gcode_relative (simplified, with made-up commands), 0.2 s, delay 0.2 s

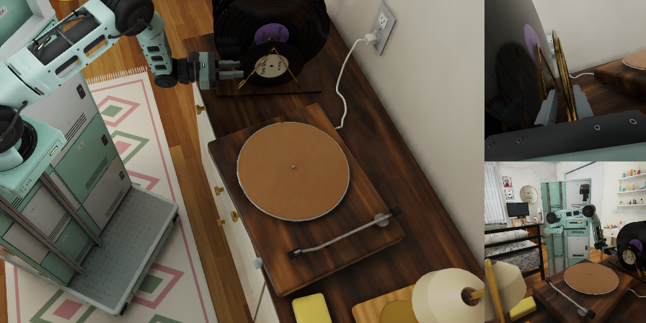R 551 441 105, 88 47 0, 47 -88 0, 28. Camera 900 -367 1090, -18 46 -87, 91 41 2

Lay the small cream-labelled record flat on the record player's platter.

G91 G1 X-0.7 Y0.8 Z-0.8 A0.0 B0.0 C0.0 S0.0
